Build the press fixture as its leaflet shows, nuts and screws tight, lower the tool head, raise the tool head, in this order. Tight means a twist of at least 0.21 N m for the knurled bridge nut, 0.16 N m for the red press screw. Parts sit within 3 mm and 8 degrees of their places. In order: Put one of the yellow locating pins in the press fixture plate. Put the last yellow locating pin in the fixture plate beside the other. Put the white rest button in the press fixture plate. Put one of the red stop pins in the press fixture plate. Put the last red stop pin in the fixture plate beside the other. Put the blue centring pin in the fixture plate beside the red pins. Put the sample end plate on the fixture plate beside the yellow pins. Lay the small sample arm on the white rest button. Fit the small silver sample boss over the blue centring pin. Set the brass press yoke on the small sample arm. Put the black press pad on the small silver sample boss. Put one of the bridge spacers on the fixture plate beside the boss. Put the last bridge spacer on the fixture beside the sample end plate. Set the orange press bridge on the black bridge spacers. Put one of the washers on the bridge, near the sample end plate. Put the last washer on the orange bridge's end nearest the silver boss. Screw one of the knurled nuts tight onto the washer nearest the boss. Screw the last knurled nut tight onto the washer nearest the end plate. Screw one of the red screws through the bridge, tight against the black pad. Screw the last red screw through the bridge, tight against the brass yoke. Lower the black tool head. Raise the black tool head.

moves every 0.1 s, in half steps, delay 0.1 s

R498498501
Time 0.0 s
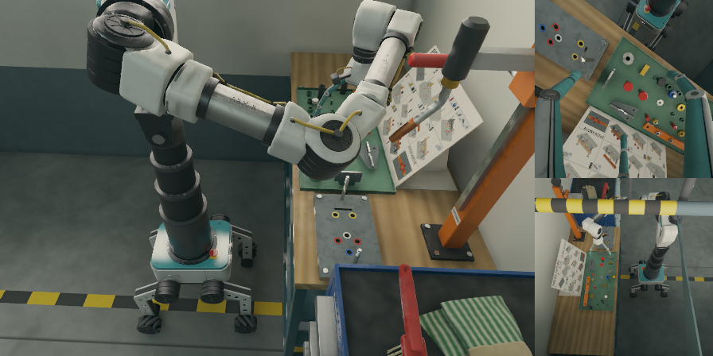C547 R558652448500600500498500600175t500404700i583548700m417548700e525602369

B499500503
B498501509
R497498504 B495501519
B492502529
B490503538
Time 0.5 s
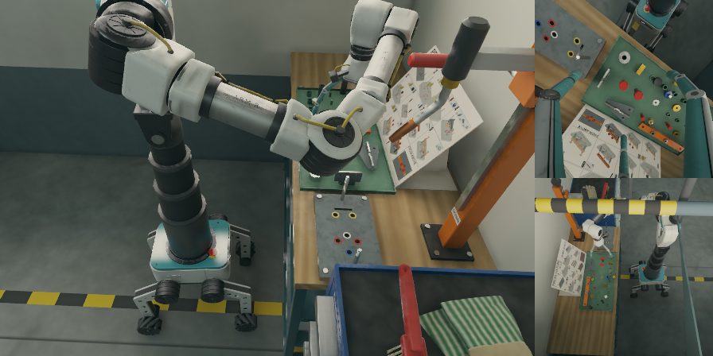C547 R556652455500600500493500600175t500404700i583548700m417548700e527602374

B488503546
B486503554
B484504561
B482504567
B481504572
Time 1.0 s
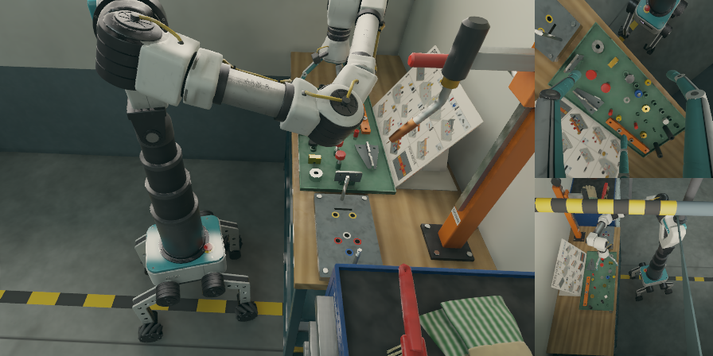C547 R542652483500600500472500596175t500404700i583548700m417548700e531602398

B480504576
B479504579
B479504581
B479505581
B479505580
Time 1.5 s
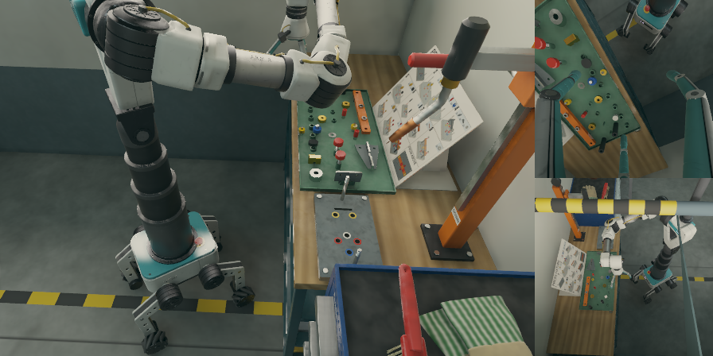C547 R513652516500600500445500583175t500404700i583548700m417548700e528602431

B479505578
B480504575
B481504571
B483504566
B484503560
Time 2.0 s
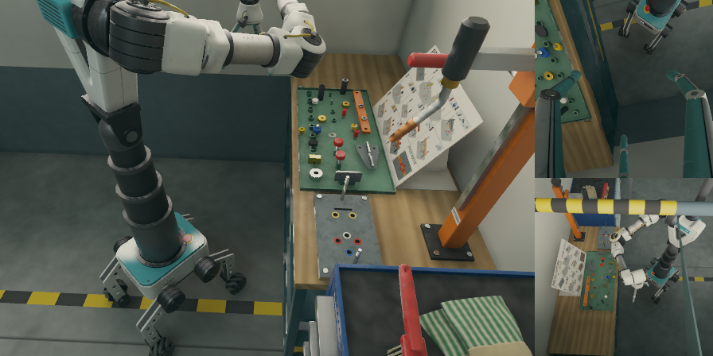C547 R479652538500600500424500565175t500404700i583548700m417548700e517602460

B486503553
B488503545
B491503536
B493502527
B495501518
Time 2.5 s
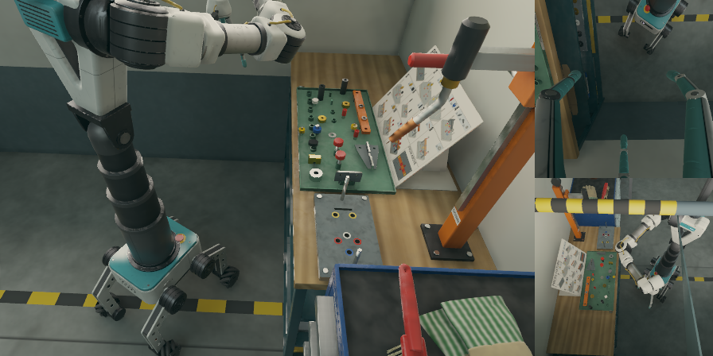C547 R457652545500600500415500552175t500404700i583548700m417548700e507602475

B498500508
hold
hold
hold
hold
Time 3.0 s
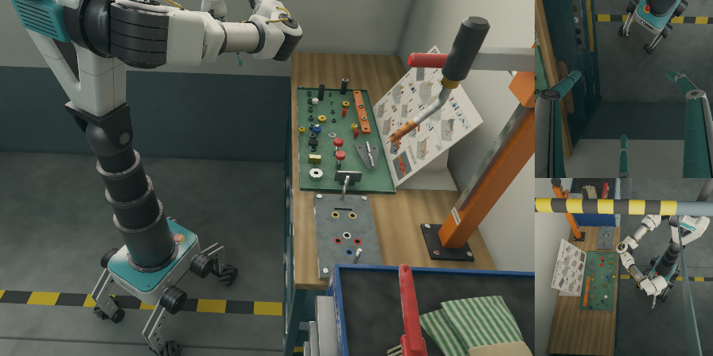C547 R456652546500600500414500551175t500404700i583548700m417548700e506602476

hold
hold
R513508494505494511500t500501500i499499500m501499500
R532518487513488523500t500507500i494497500m506497500
R558534473521482534500t500512500i490494500m510494500
R579544460528480540500t500511500i490495500m510495500
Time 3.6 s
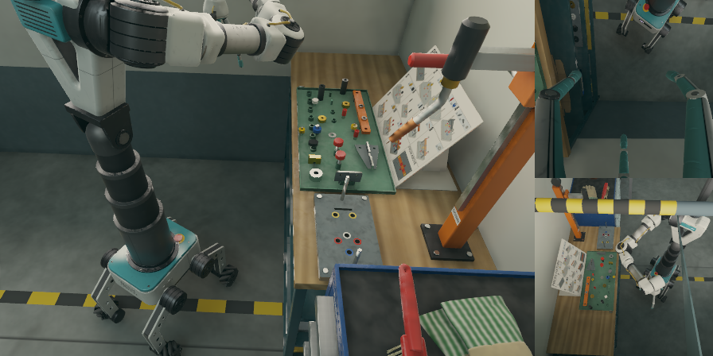C547 R458654545492600504412492548170t500409700i579546700m421546700e512606467

R597556438534482539500t500511500i491495500m509495500
R608564420538488537500t500511500i490494500m509494500
R609572398539496535500t500511500i491494500m509494500
R599574382538504533500t500511500i491494500m509494500
R575572374532514534500t500511500i490495500m510495500
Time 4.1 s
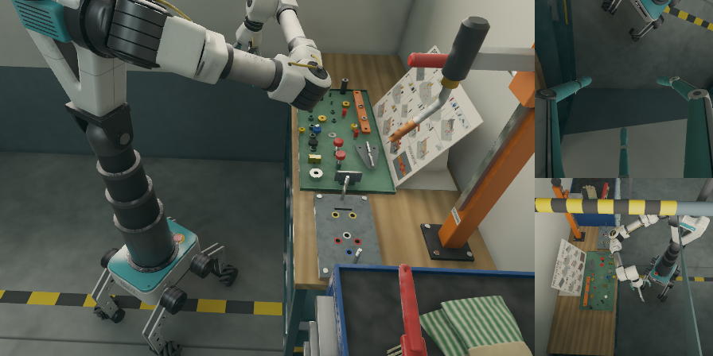C547 R477666532465590525415458533133t500428700i563536700m437536700e525616423

R550564372524524537500t500511500i490495500m510495500
R518550385517536545500t500511500i490495500m510495500
R495532405510546553500t500511500i490494500m510494500
R480512434504554560500t500511500i490494500m510494500
R478496462501560564500t500511500i490494500m510494500
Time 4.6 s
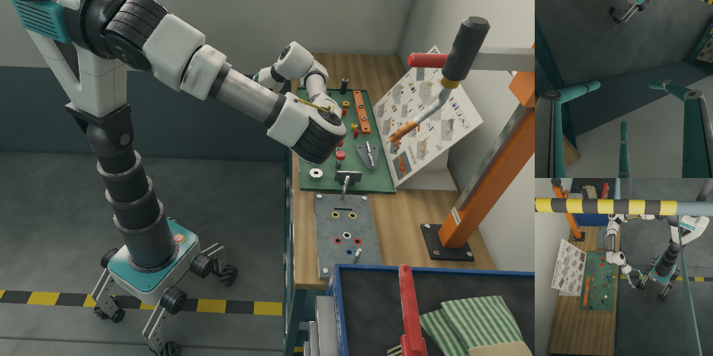C547 R483676510448571547441430540097t500446700i547528700m452528700e522613385

R483480488498566565500t500512500i490494500m510494500
R492470506496568566500t500512500i490494500m510494500
R506460522496570566500t500512500i490494500m511494500
R520456533495570564500t500512500i489494500m511494500
R535450541494572563500t500513500i489494500m511494500
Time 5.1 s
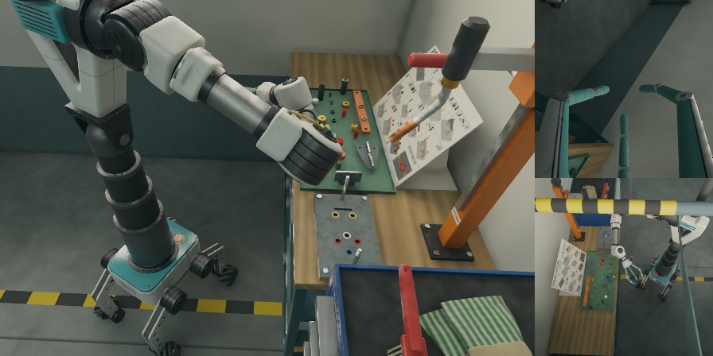C547 R481670510448547571502417556060t500465700i532518700m468518700e517611372

R546448547493572559500t500506500i495497500m505497500
R561450549492572557500t500504500i495497500m505497500
R572450550492574553500t500504499i495497499m505497499
R582454547487574548500t500510497i488493496m512493496
R587458543485574543500t500502499i497498499m503498499
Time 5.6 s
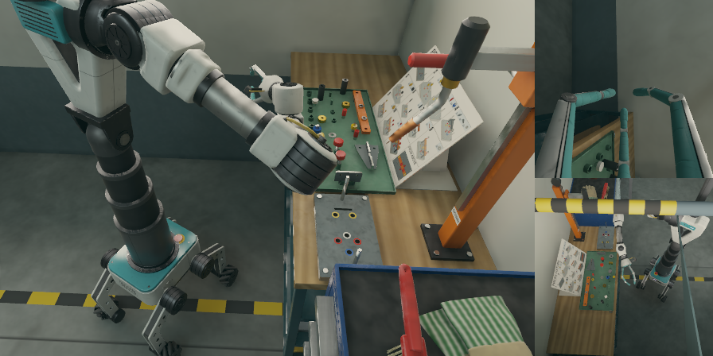C547 R495659521474535590560434544035t500477699i521512699m479512699e517610370

R589466533481568534500t500497501i502501501m498501501
R585476521475564527500e543430539
R583488507466556516500i503502501e537436536
R575502491456550510500
R566514475445538502500
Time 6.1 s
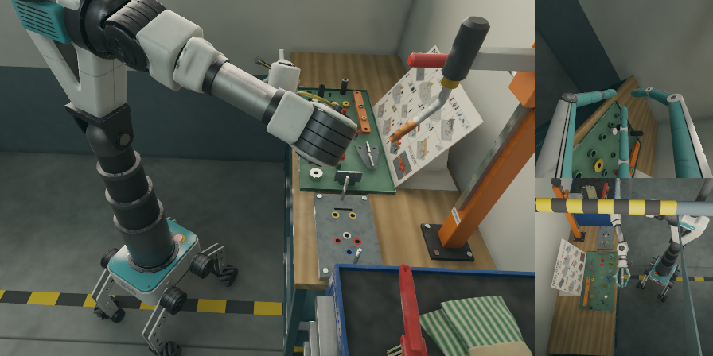C547 R516654527506548588587455518035t500476700i521512699m480512699e526597378

R554522465439526498500
R545526459435512493500
R538526455432500492500
R538524453431492495500
R537522456432486497500
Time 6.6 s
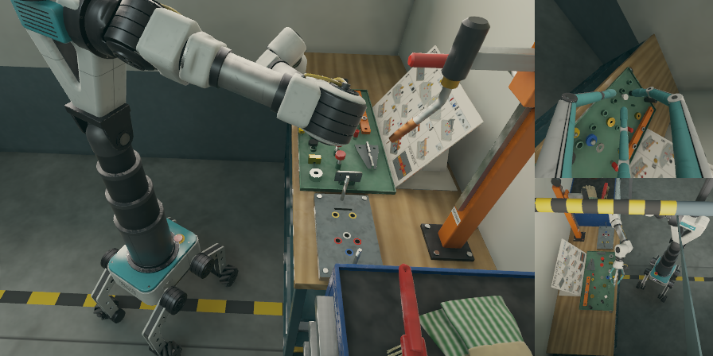C547 R528661518519579559589461524035t500476700i521512699m479512699e530594387

R538518460432480501500
R541512465435476507500
R549500472437474512500
R553488481442474517500
R550478489451478519500
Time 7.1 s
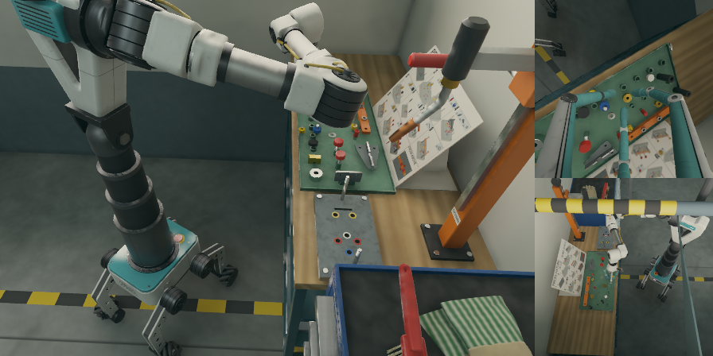C547 R538666508510597520584481551035t500476700i521512699m479512699e533595404

R541474494464484517500
R525480497478490510500
R512486497
hold
hold
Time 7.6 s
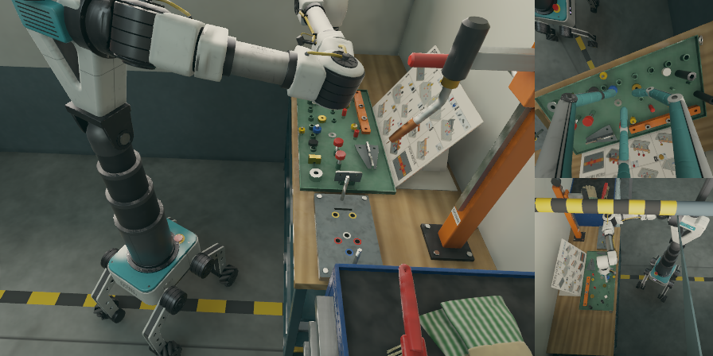C547 R544663505500600500579500561035t500476700i521512699m479512699e533595414

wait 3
R496496500
hold
R495496498
hold
hold
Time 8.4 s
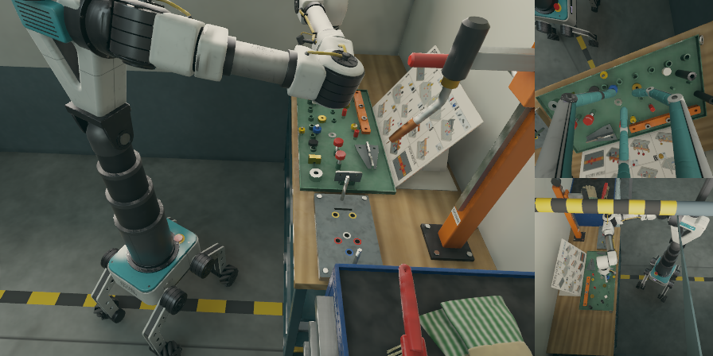C547 R544663505500600500579500561035t500476700i521512699m479512699e533595414

R497496499
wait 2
R500486500500502500500
R505476497500506500500
R527488496499520498500
R556514491496534497500
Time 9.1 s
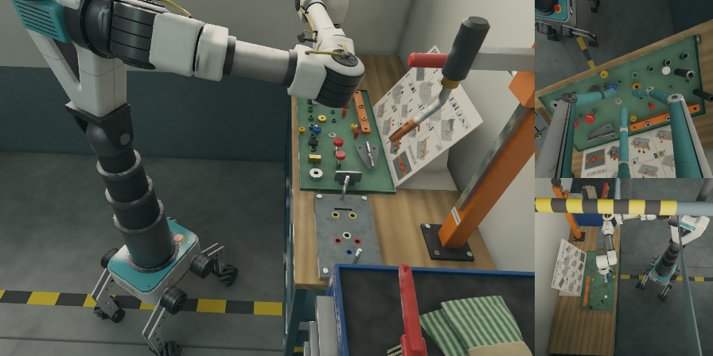C547 R546661505500600500581500558035t500476700i521512699m479512699e533594414

R583542489496550495500
R601556485496560495500e497512517
R609562483495566494500
R611562483497568493500
R600564486497562493500
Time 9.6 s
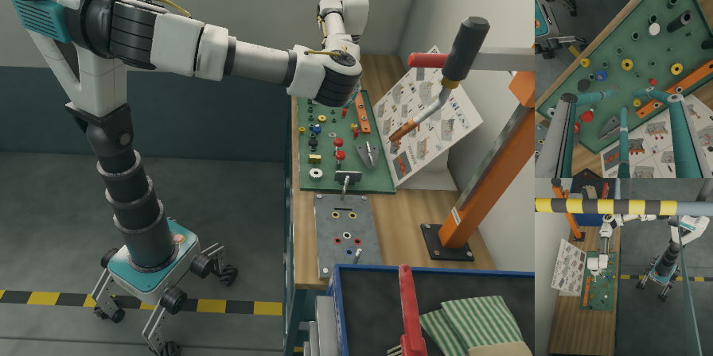C547 R566672502502600496598499521035t500476700i521512699m479512699e533597418

R584562487497552493500
R556554491497534495500
R529544495
R510528498
hold
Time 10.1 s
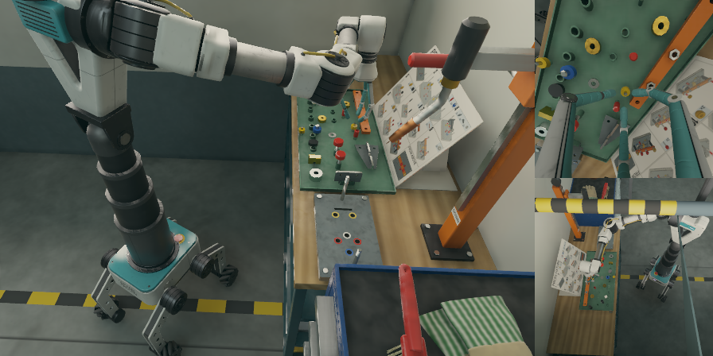C547 R578683500503600493600497497035t500476700i521512699m479512699e531601424

hold
hold
hold
R497506499
R498516501
R498530501
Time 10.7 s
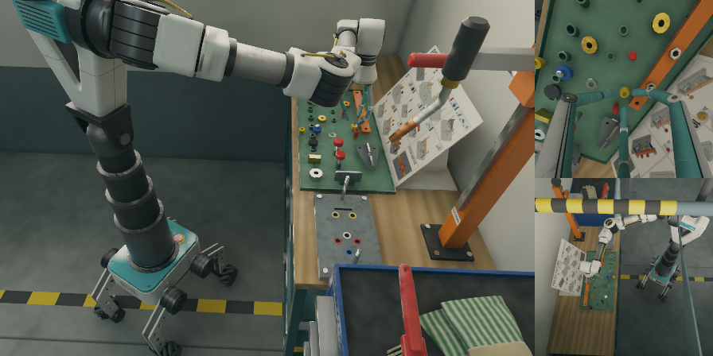C547 R578684500503600494600497497035t500476700i521512699m479512699e531602425

R498536501
R498532501
R496524502
R496514500
hold
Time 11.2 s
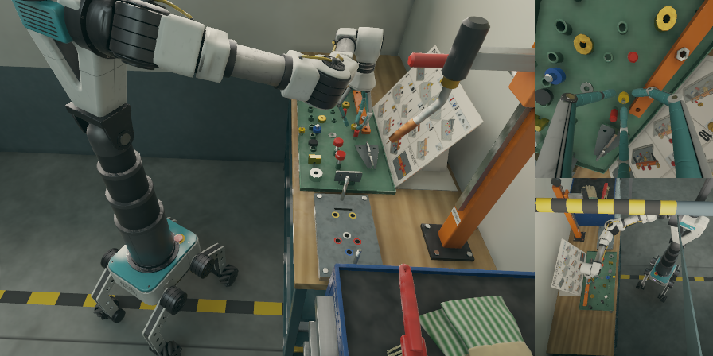C547 R578691501503600494600497497035t500476700i521512699m479512699e529604426

hold
hold
hold
Rt500505500i496498500m504498500
hold
Rt500505500i496498500m504498500
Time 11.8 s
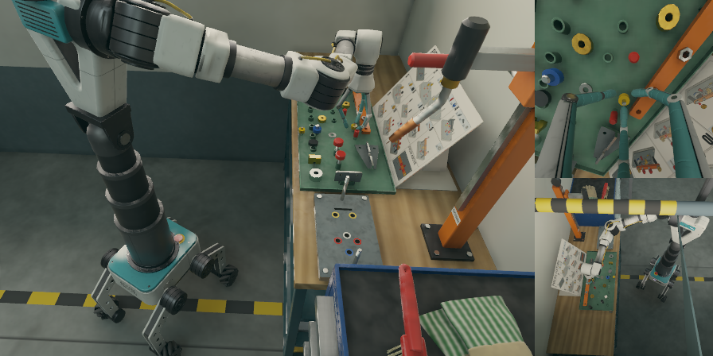C547 R578692501503600494600497497029t500480700i518511699m482510699e529604426

Rt500505500i496497500m504497500
Rt500505500i496497500m504497500
Rt500505500i496497500m504497500
Rt500501500i496498500m501500500
Rt500504498i496498498m505497498
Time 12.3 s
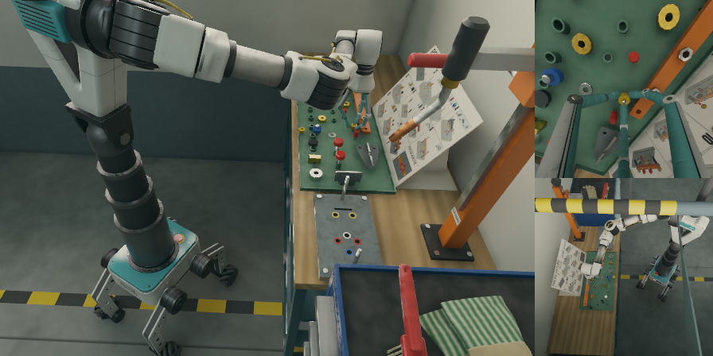C547 R578692501503600494600497497020t500485700i514508700m485508700e529604426

Rt500510496i488493495m513493495
Rt500513496i486492494m516491494
R497496499
Rt500511497m515490494
R497484499i486492495
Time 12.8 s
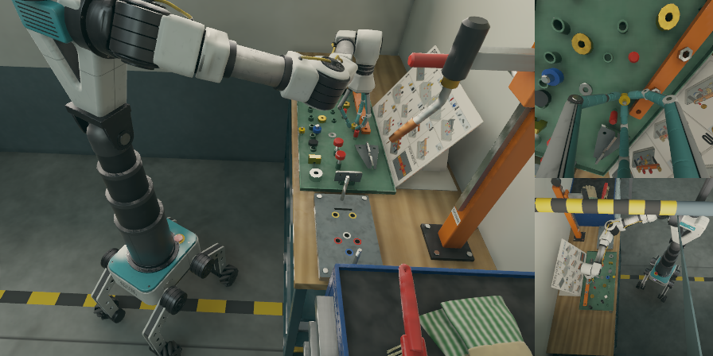C547 R578692501503600494600497497017t500487699i513508699m487509699e529604426

R497468499
R494444487e510474480
R491424467501502497500
R485420436
R478430402500500496500
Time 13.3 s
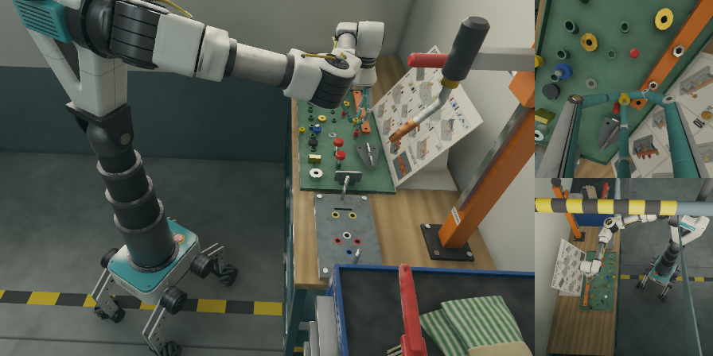C547 R578681497504600494600495496017t500487699i513508699m487508699e532599418

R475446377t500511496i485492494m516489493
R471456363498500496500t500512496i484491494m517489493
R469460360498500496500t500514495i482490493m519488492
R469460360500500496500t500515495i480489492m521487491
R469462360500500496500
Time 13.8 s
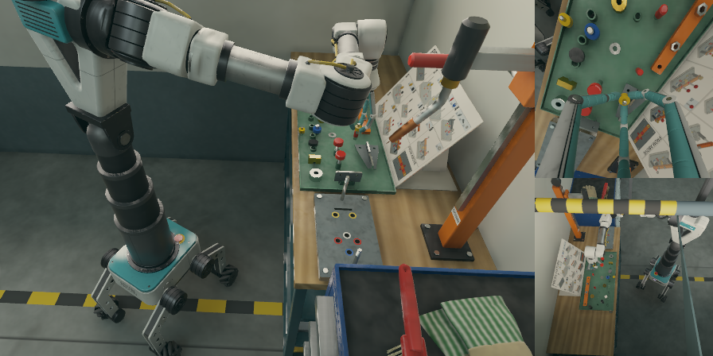C547 R573672470508599494600491497016t500487699i513508699m487508699e531588389

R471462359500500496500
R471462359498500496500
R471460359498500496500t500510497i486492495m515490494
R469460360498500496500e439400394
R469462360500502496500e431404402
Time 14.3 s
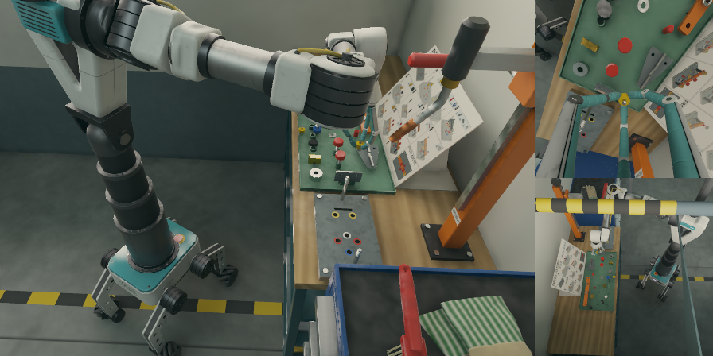C547 R568665441512599494599487497016t500487699i513507699m486507699e522568364

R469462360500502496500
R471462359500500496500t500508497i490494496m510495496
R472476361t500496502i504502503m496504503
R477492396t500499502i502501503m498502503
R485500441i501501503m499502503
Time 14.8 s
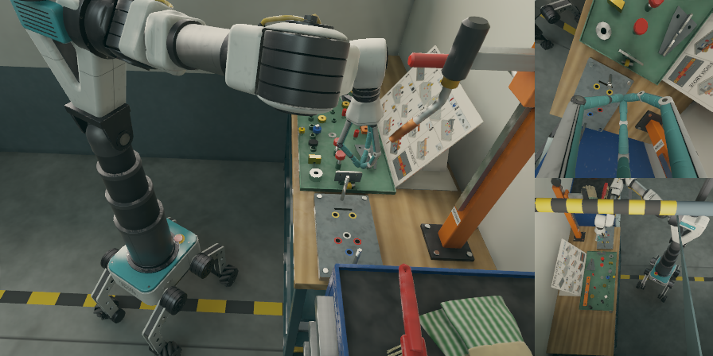C547 R562659413515599494599484497003t500491699i507504698m493504698e505549346

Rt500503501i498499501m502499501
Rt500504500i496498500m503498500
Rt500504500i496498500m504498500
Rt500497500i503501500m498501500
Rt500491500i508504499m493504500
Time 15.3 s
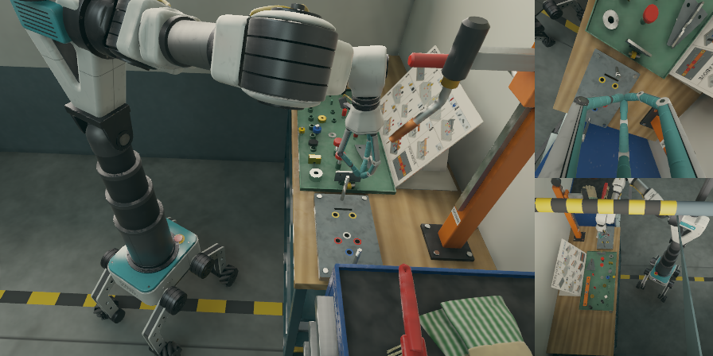C547 R562660410515599494599485497001t500494700i506504700m494504700e504548345

Rt500485500i512507499m488507500
Rt500483500i515509500m485509500
Rt500484500i515509500m485509500
hold
Rt500495500
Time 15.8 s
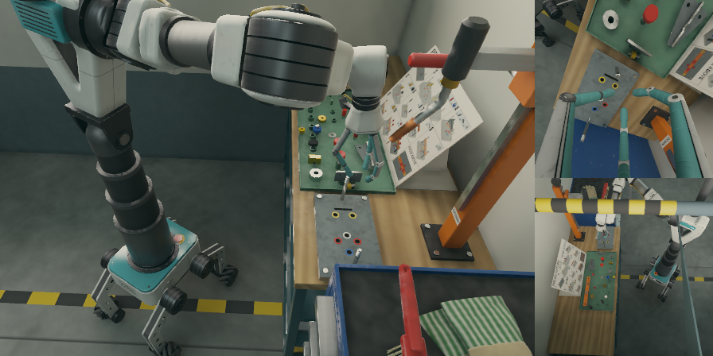C547 R562660410515599494599485497047t500470700i526515699m474515700e504548345

hold
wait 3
R497484504500504500500t500498500i501501500m499500500
R497474508502512499500
R500482522505534502500t500499500
R499500536506558504500
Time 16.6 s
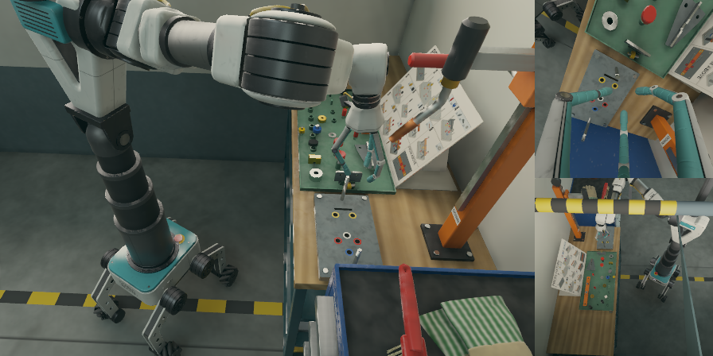C547 R562658411515599494599485493052t500467700i528516699m472516700e504548345

R503516549509576505500
R503524554509584505500
R504524556509588505500
R502524555511588504500
R502526555512588506500
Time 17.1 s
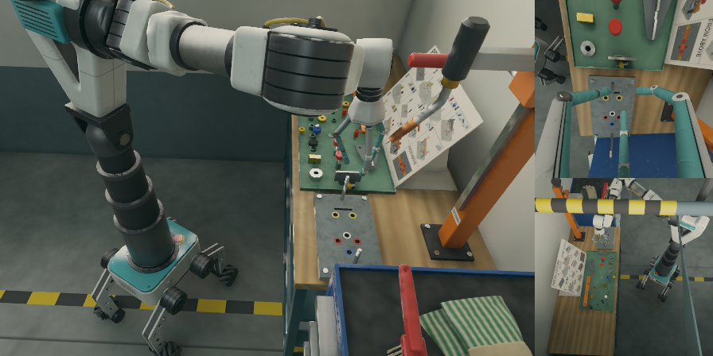C547 R562661421508600494581490442052t500467700i528517699m472516700e512556352

R502528555512586506500
R501538553511586504500
R502548550509582505500
R499562540508566503500
R500570529505548502500
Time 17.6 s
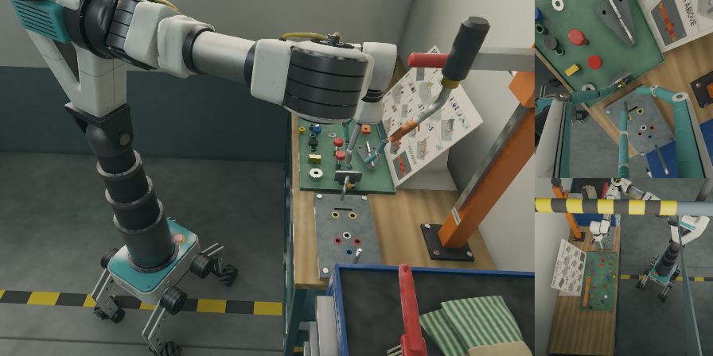C547 R563670432501600498533498406052t500467700i528517699m472516700e519564359

R499562516503528501500
R497546508
R496526502502506499500
hold
hold
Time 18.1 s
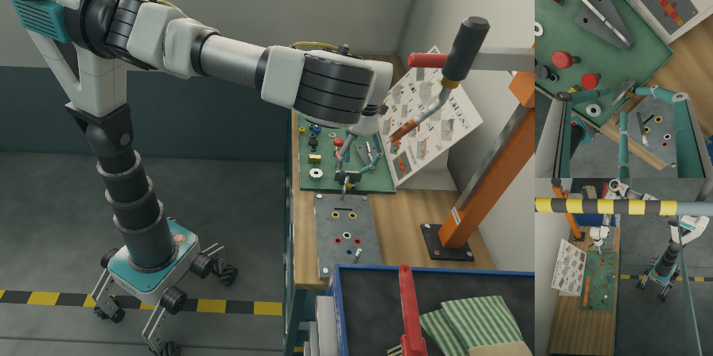C547 R563680435500600500516500401052t500467700i528517699m472516700e521568362

hold
hold
Rt500503502i501500500m499501500
Rt500512498
hold
Rt500512497
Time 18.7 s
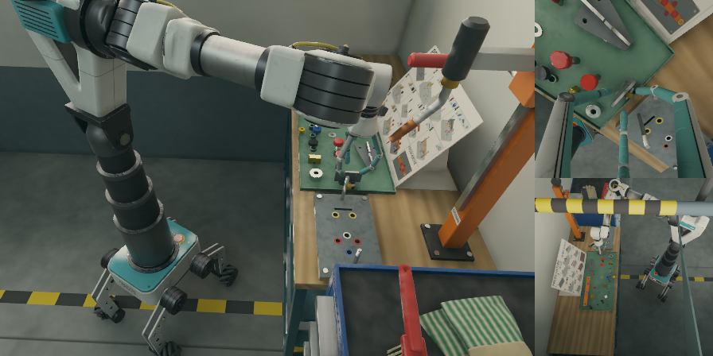C547 R563681435500600500516500401048t500475699i529517699m471517700e521567362

Rt500511497
Rt500511497
Rt500511496
Rt500511496
Rt500511496
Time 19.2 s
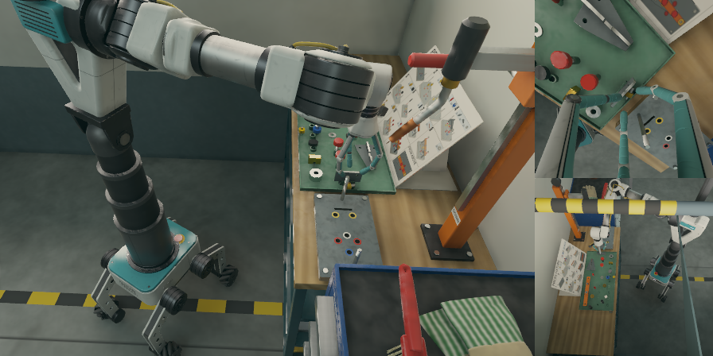C547 R563681435500600500516500401036t500493694i529517699m471517700e521567362

Rt500511495
Rt500510495
Rt500510495
Rt500510494
Rt500510494
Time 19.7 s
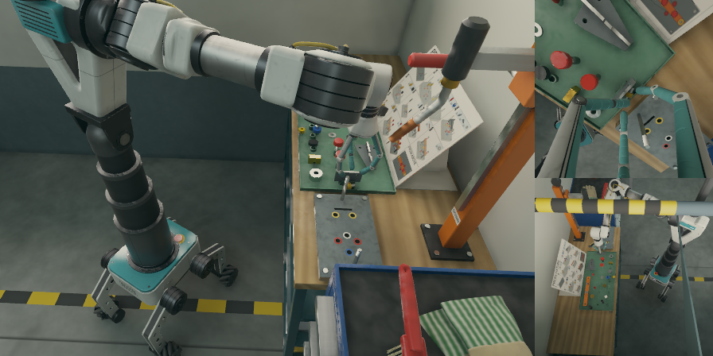C547 R563681435500600500516500401038t500510686i529517699m471517700e521567362

R497506499t500511493
R498518501t500511493
R498534501t500510492
R498544501t500510492
R499548498499502498500t500510492
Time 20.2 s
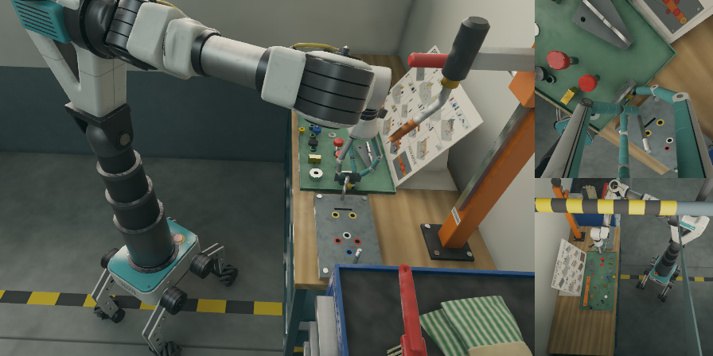C547 R563684435500600501516500401050t500527674i529517699m471517700e522569364

R499546498t500509493
R497540499t500508493
R497534499t500507494
R497524499t500507495
Rt500506496
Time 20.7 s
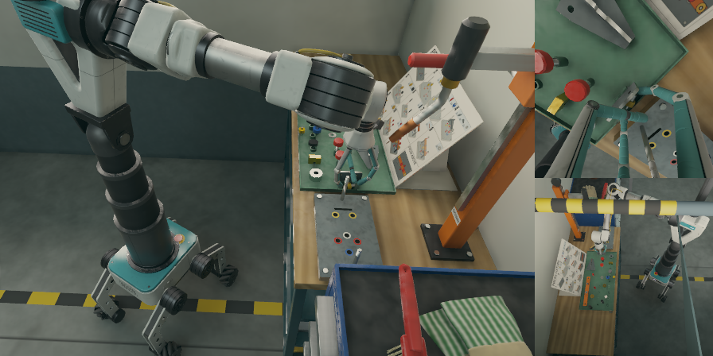C547 R563694435501600500515500401059t500541663i529517699m471517700e524573366

Rt500506496
Rt500506495m499502500
Rt500506495m498503500
Rt500505496m498504500
Ri493496501m498503501
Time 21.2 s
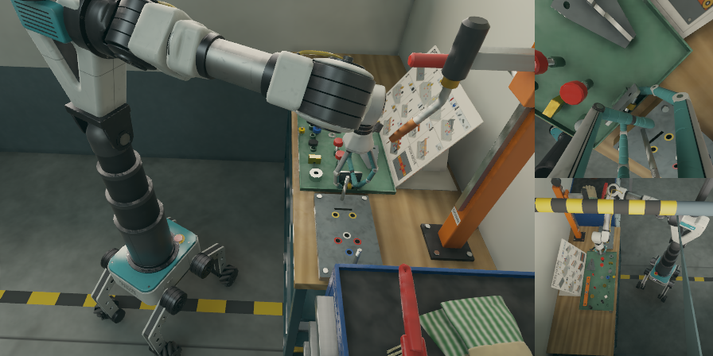C547 R563695435501600500515500401065t500551656i529517699m472516699e524573366

Ri492496500m507497501
Ri492495500m505498502
Ri491495499
Ri491495498
Rm504499500
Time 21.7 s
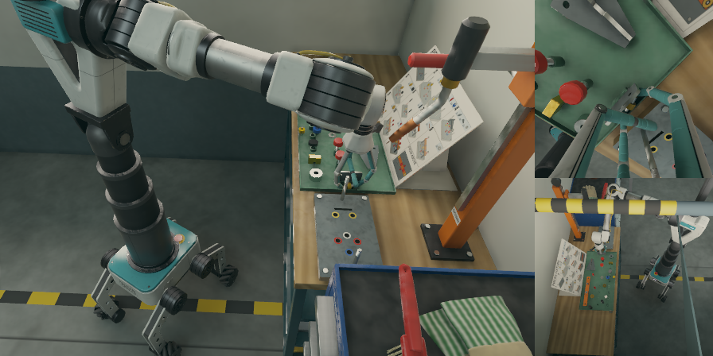C547 R563695435501600500515500401059t500553654i522512700m474514701e524573366

hold
Ri493497498m505500499
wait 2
R496478500
R498458501500498500500
R500432500500486500500
R503418501500470500500
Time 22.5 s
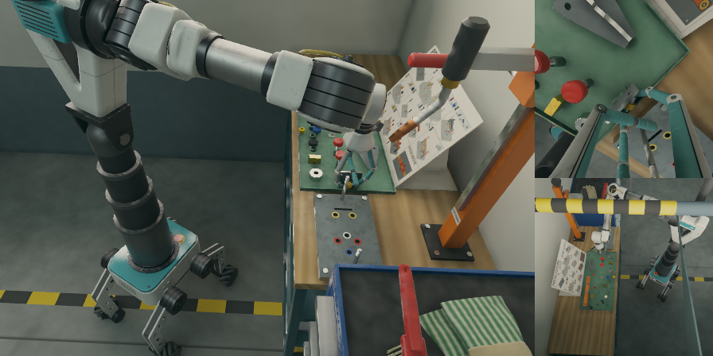C547 R564691435501600500516500401058t500553654i520510699m474514701e523571365

R507426501500444500500
R510444502498424501500
R514466502498408501500
R516482501498402501500
R517492503500398500500
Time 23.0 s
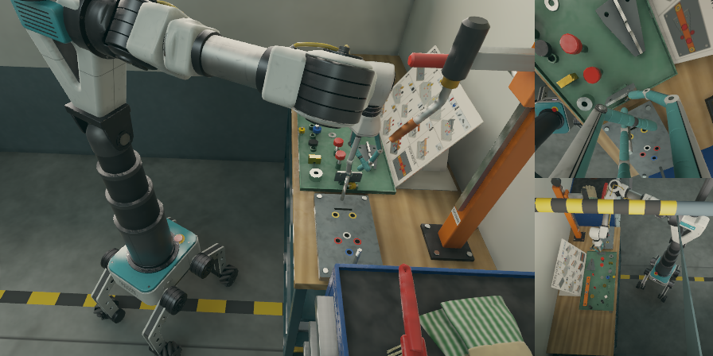C547 R566680435501600500558500419051t500553654i514509698m478514700e522568363

R516496501500398500500
R514498502500398500500
R516498501498398501500
R515498504498398501500
R515498504500398500500
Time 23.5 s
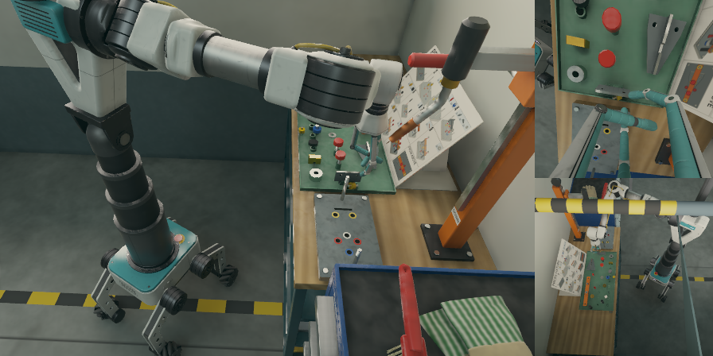C547 R570679436500600500598500478051t500553654i514509698m478514700e523570365

R515498504500398500500
R516496501500398500500
R516496501499398498500
R517496503500398500500
R515498504500398500500
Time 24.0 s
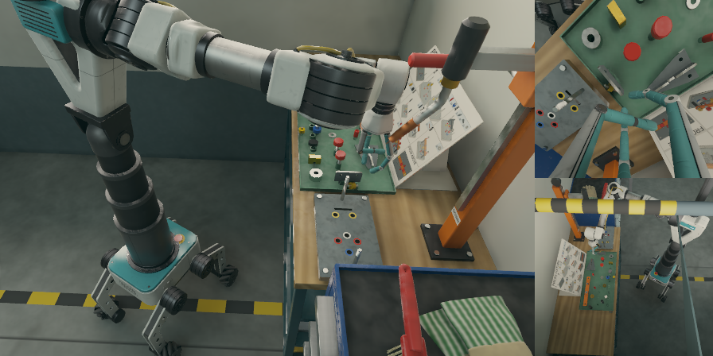C547 R574679437500600500588500548051t500553654i514509698m478514700e524571366

R514498502500398500500
R514498502500398500500
R516496501499398498500
R517496503499398498500
R515496504500398500500
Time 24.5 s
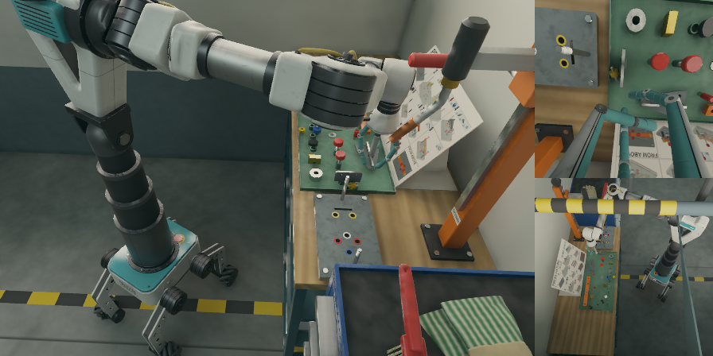C547 R577679437500600500533500594051t500553654i514509698m478514700e525573368

R515496504500398500500
R514496502500398500500
R516496501500398500500
R516496501500398500500
R515498504500398500500
